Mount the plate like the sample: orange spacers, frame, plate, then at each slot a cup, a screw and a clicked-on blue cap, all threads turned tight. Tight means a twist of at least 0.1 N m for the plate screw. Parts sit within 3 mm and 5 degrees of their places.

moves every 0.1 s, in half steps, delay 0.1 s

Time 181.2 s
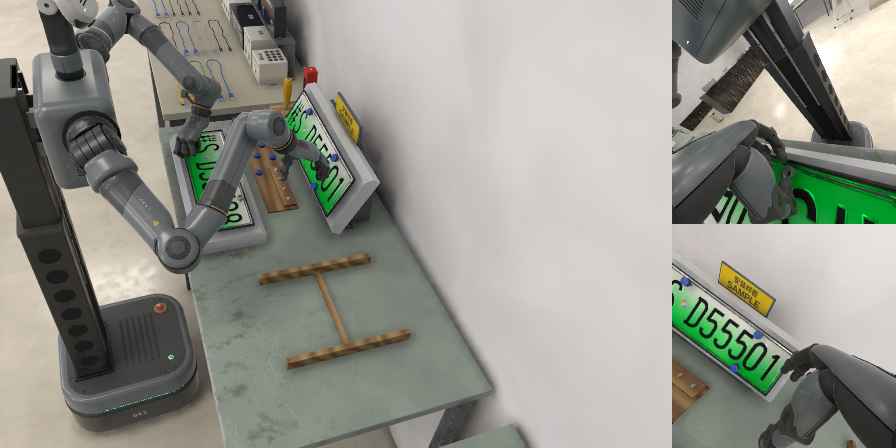C544 R500736544497600508592500538080t517498624i528595625m506595625r483595621e436734464 L409785620502600500540499592010t517473608i526435609m506456574r487460567e352701682

L526484500498494498500
L556488499498488498500
L584496497496482496500
L600500498496478494500e553520491
L606502496494478494500
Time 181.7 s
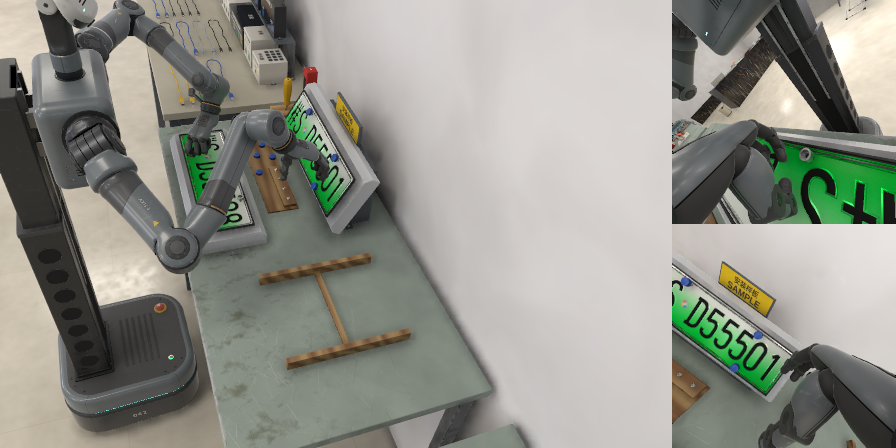C544 R500736544497600508592499538080t517498624i528595625m506595625r483595621e436734464 L420782620505600498532500595010t517473608i526435609m506456575r487460567e357703681

L606500496494478494500
L606500496496478492500
L606500498496478492500
L604500496494478492500e558518475
L606500496496478492500
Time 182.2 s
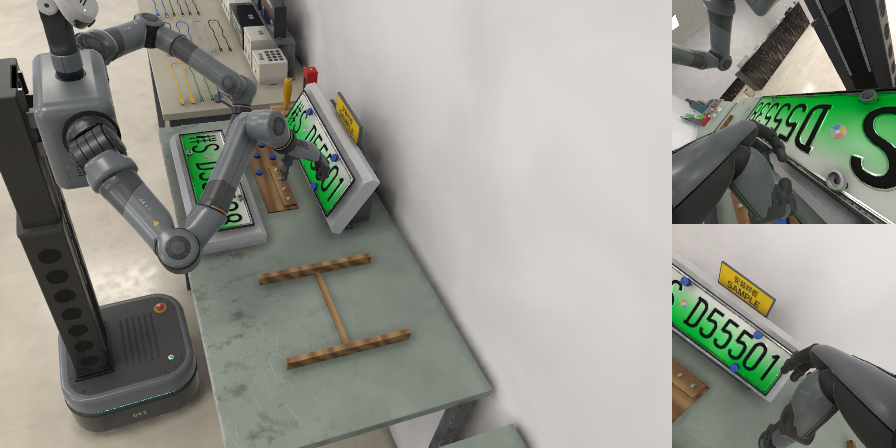C544 R500736544497600508592500538080t517498624i528595625m506595625r483595621e436734464 L449782619510599495512504599010t517473608i526435609m506456575r487460567e373710676

L604502498496478492500
L590512499496482494500
L570526502498486496500
L542528503
L520524503
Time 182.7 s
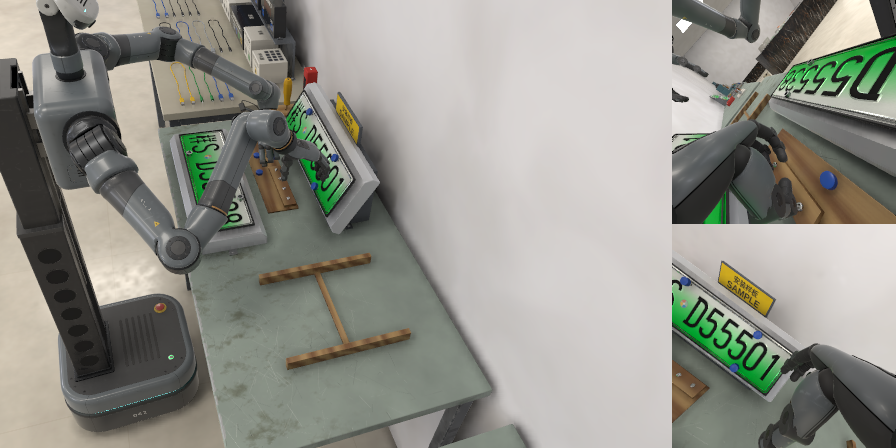C544 R500736544497600508592500538080t517498624i528595625m506595625r483595621e436734465 L475785618516599494495507600010t517473608i526435609m506456575r487460567e387716668

L506514502
L500504502500500498500
hold
hold
hold
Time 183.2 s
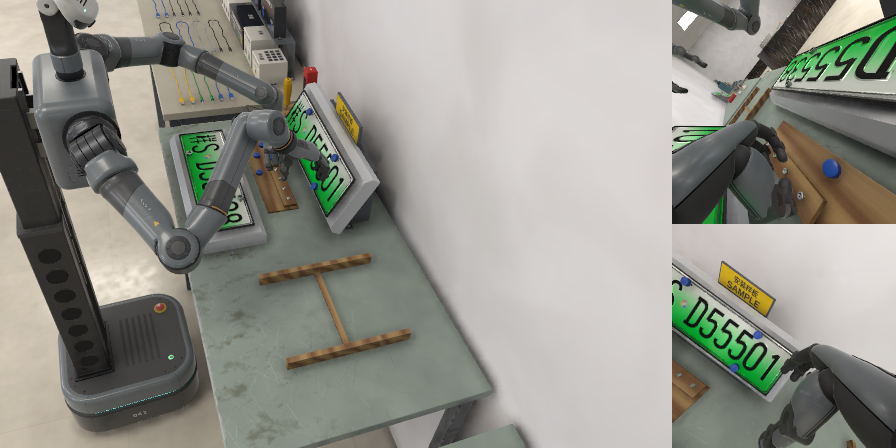C544 R500736544497600508592500538080t517498624i528595625m506595625r483595621e436734465 L477788618517598494494507600010t517473608i526435609m506456575r487460567e389718666

L506510508
L509520517e511504491
L511526519
L513526519
L507522514
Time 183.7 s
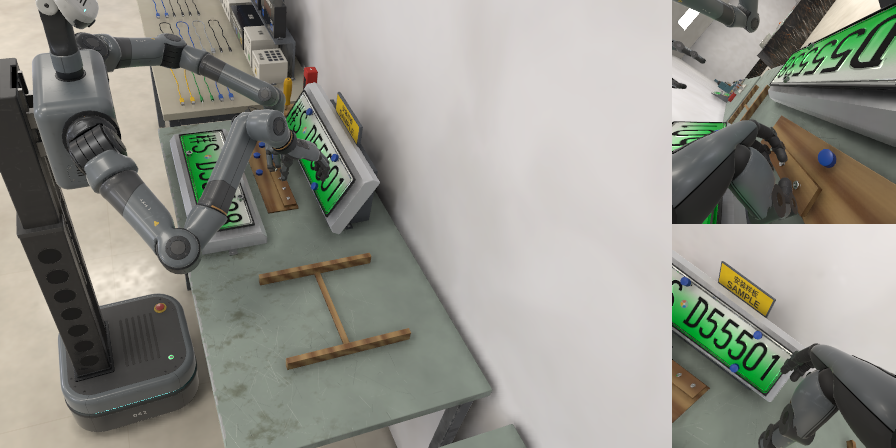C544 R500736544497600508592500538080t517498624i528595625m506595625r483595621e436734464 L479791621517598494494507600010t517473608i526435609m506456575r487460567e391719664

L504516506
L502512502
L500510500
L500506500
hold
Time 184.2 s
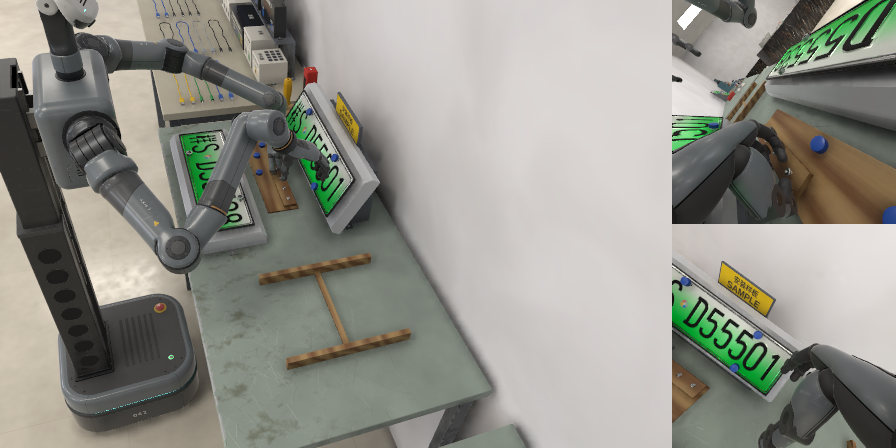C544 R500736544497600508592500538080t517498624i528595625m506595625r483595621e436734465 L480796623517598494494507600010t517473608i526435609m506456575r487460567e392722662

hold
Lt500497500i500503500
Lt500495500i499505500
hold
Li499505500
Li499505500
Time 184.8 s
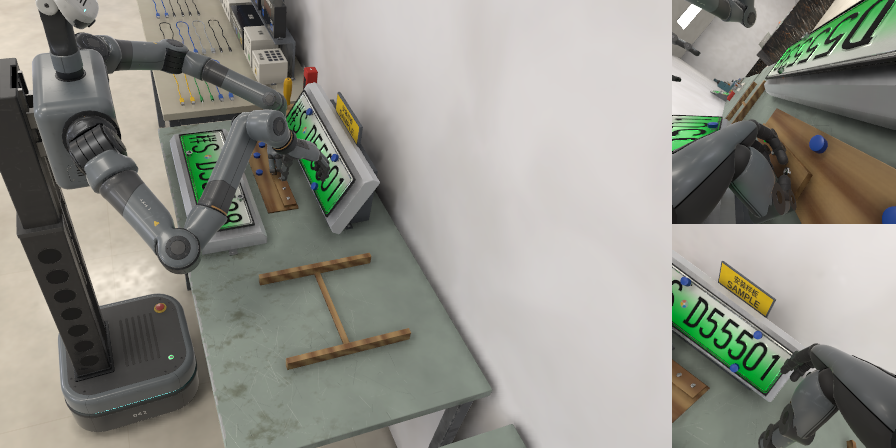C544 R500736544497600508592500538080t517498624i528595625m506595625r483595621e436734464 L480797623517598494494507600004t517469608i525439609m506456575r487460567e392722662

Lt500499500i499505500
Lt500497500i499505500
Lt500496500i499505500
Lt500500499i500501499
Lt501498498i500502497m500500499r500500499
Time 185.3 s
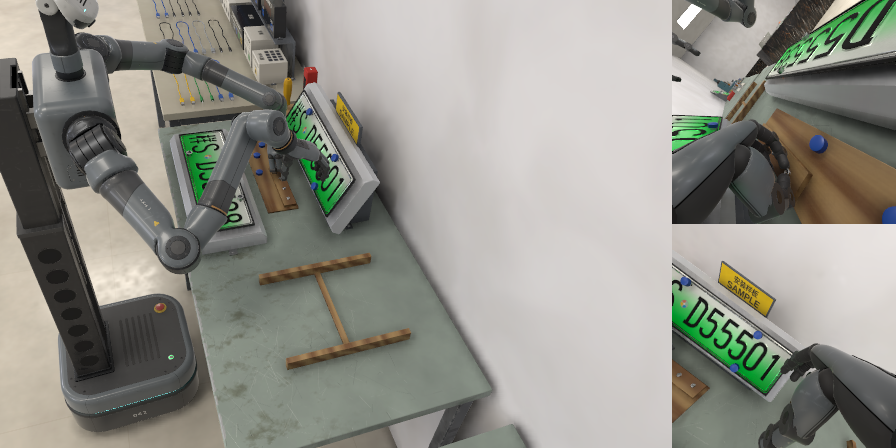C544 R500736544497600508592500538080t517498624i528595625m506595625r483595621e436734464 L480797623517598494494507600000t517467608i525446610m506456575r487460567e392722662

Lt501497498i500503497m500500497r500500497
Lt501496499
Lm500500497r500500497
Lm500500497r500500497
Li500504499m500500497r500500497
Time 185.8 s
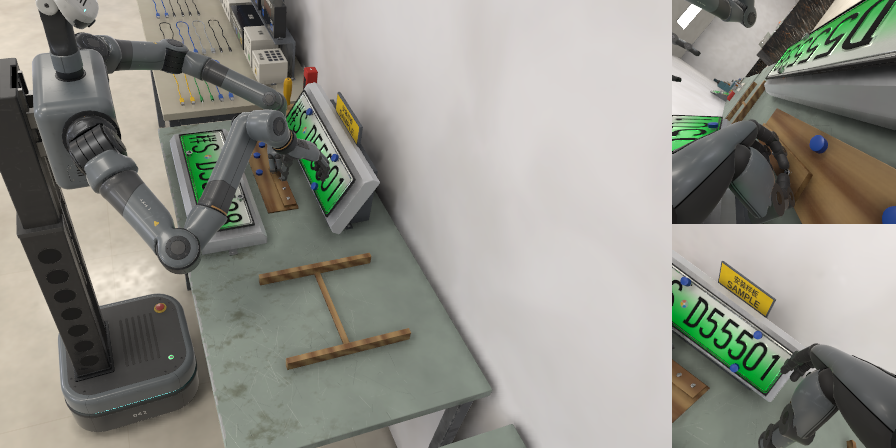C544 R500736544497600508592500538080t517498624i528595625m506595625r483595621e436734464 L480797623517598494494507600000t517467607i525446608m506456572r487459564e392722662

L500500500m500500497r500500497
L500494500
L500486500t501496498m500500497r500499498
L500478500
L496476500
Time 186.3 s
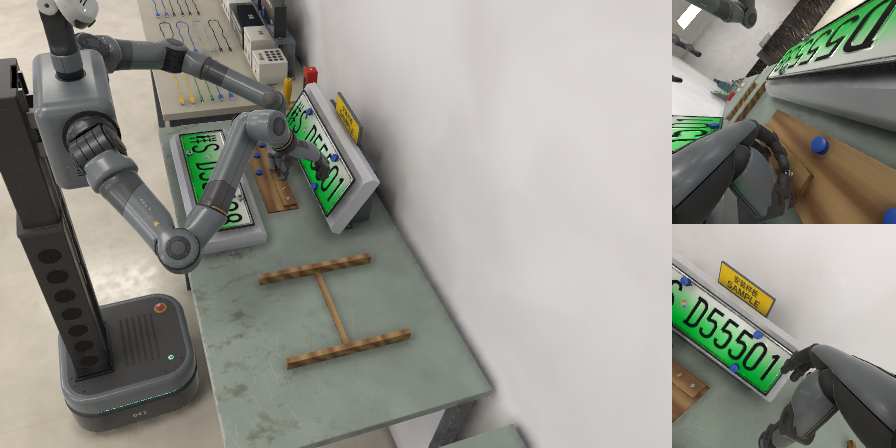C544 R500736544497600508592500538080t517498624i528595625m506595625r483595621e436734464 L480795623517598494494507600000t517467608i524447609m506456567r487459560e392721662

L488472497
L478466493
L473452490e474470529
L466442492e472462530
L450440499498508500500e462464534
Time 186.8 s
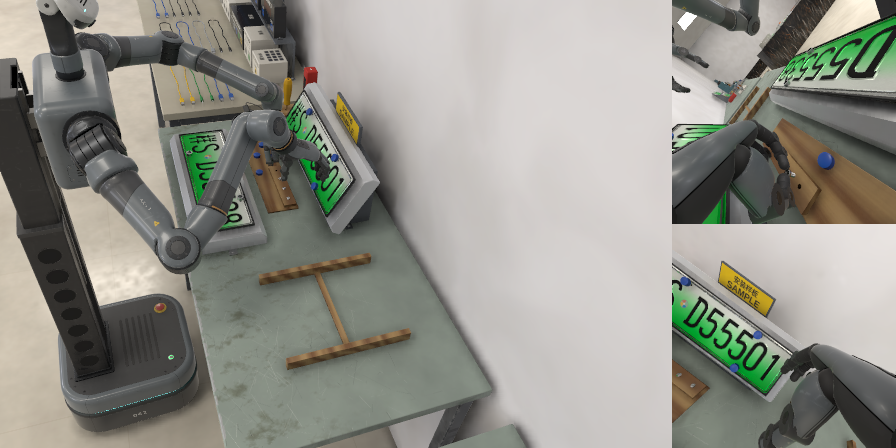C544 R500736544497600508592500538080t517498624i528595625m506595625r483595621e436734464 L476786622517598494494507600000t517467608i524447609m506456566r487458559e387717667

L430448506498520500500
L415470515500528502500
L406490522500534502500
L404500524498536502500
L408502525498536502500e451484519
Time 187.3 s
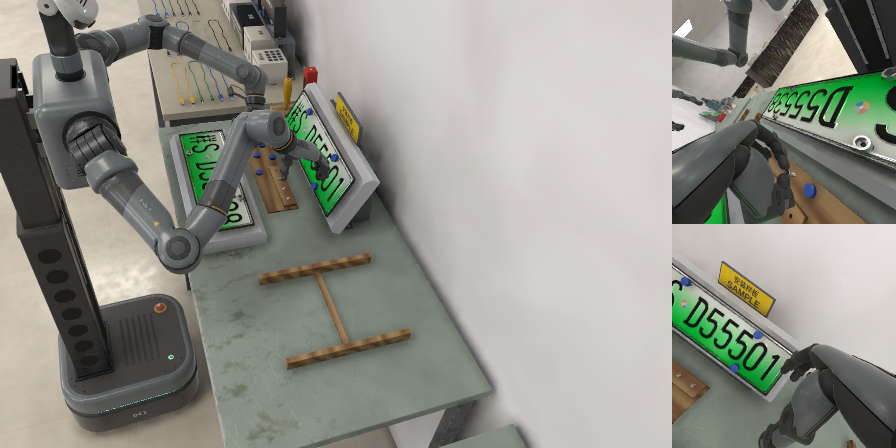C544 R500736544497600508592500538080t517498624i528595625m506595625r483595621e436734465 L460775624516598492510507599000t517467608i524447609m506456566r487458559e374709676

L418502523500532502500
L431502518500528502500
L451502513498520502500
L471502508498512502500
L488502503
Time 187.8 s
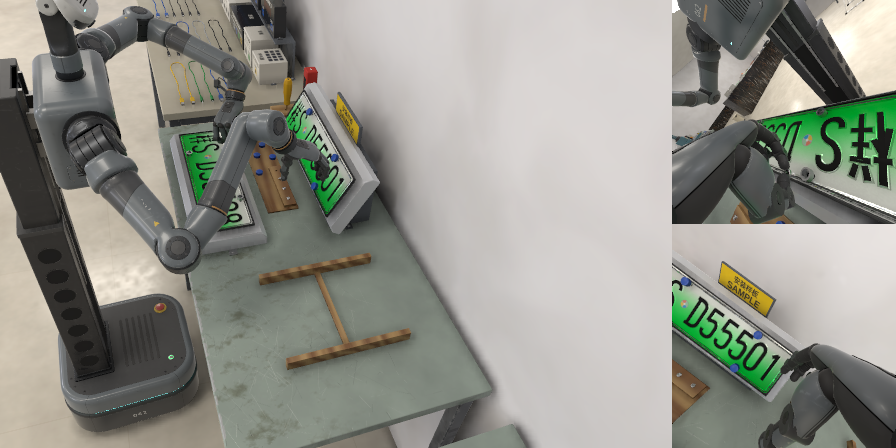C544 R500736544497600508592500538080t517498624i528595625m506595625r483595621e436734465 L437776630513598487539507592000t517467608i524447609m506456566r487458559e363706680

hold
hold
L500500500
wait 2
L498512498506500498500
L498522498510500495500
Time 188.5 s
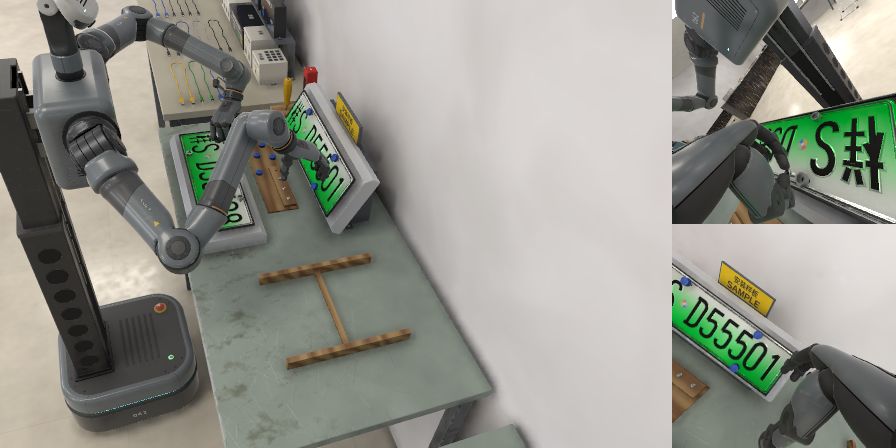C544 R500736544497600508592500538080t517498624i528595625m506595625r483595621e436734465 L436776630512598486540508591000t517467608i524447609m506456566r487458559e362706680

L498524496510500495500
L500520496508500496500
L500516496506500498500
L500510500
L498508502
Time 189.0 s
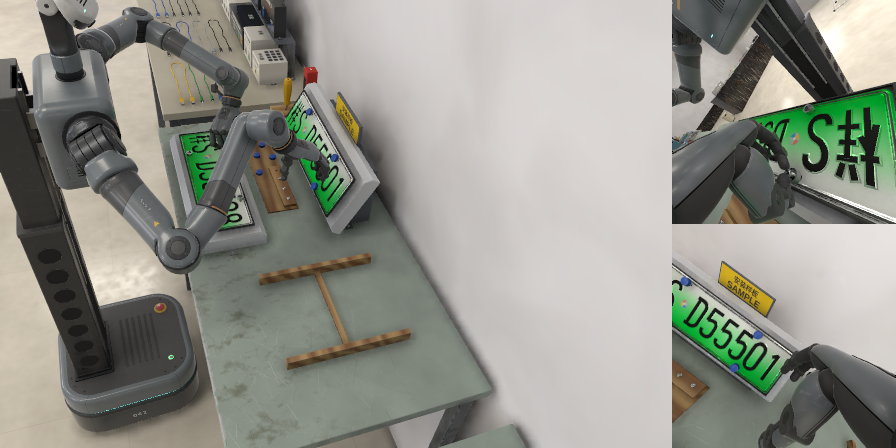C544 R500736544497600508592500538080t517498624i528595625m506595625r483595621e436734465 L436781629515599494541499591000t517467608i524447609m506456566r487458559e363707680

L498506504
L498506504
L498506502
hold
hold
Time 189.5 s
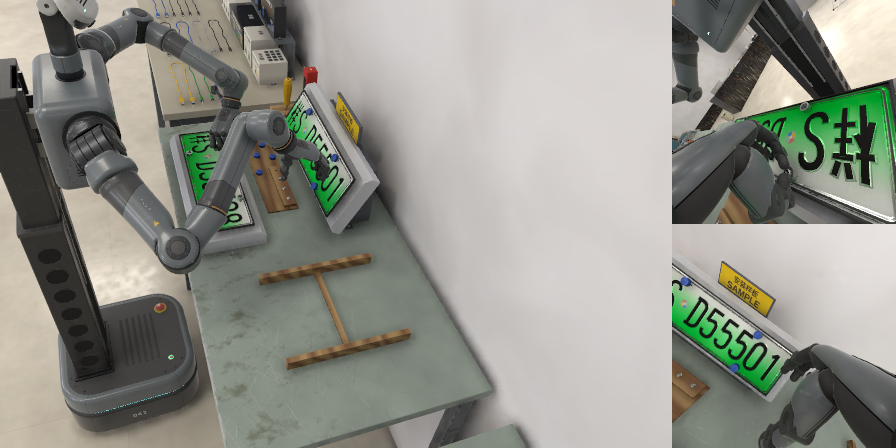C544 R500736544497600508592500538080t517498624i528595625m506595625r483595621e436734465 L435783630515599495541499591000t517467607i524447609m506456566r487458559e362708680

L500506502
hold
hold
Lt501497499i500502499r500499499
Lt500499500i500501500r500500499
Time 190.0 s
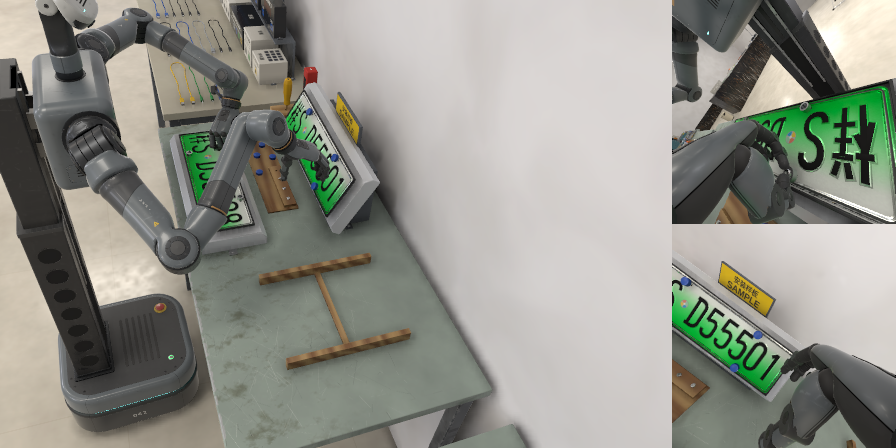C544 R500736544497600508592500538080t517498624i528595625m506595625r483595621e436734465 L435783630515599495541499591000t517467607i524447609m506456566r487458559e362708680

Lt500501500i500499500r500501500
Lt500502500r500501501
Lt500503500i500497500
Lt500503500i500497500
Lt500505501i501492501m500500501r500500501
